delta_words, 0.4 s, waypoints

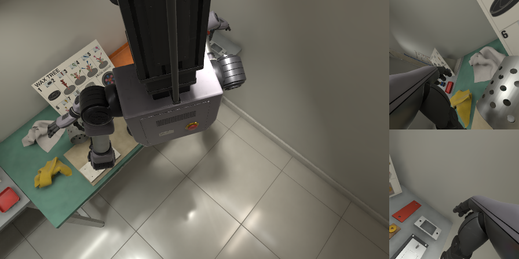R 170 1159 1106, -1 100 6, 62 -4 78, 96, tips 15 -12 123, 26 105 124, 5 106 125, -16 106 122, -40 102 103. L -602 1261 513, -10 90 -42, 97 19 17, 96, tips 15 30 113, 28 -123 113, 5 -125 113, -18 -124 110, -43 -117 91. Base. Camera 1432, 4 92 39, 100 -4 0

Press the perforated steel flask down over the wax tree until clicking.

R right 0 tipaway 0 L left 24 down 42 away 93 tipaway 8 ccw 13 tipright 9t500494504i499510507m500510508r501510507l502508507 B500500500
